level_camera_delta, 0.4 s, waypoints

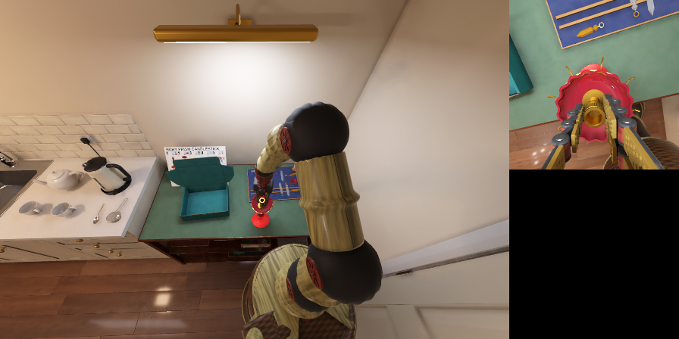R 42 821 445, 0 100 -1, 99 0 -17, 27. Base. Camera 1080, 0 78 63, 100 0 0

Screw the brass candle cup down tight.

R501500500500603499473 B500500500
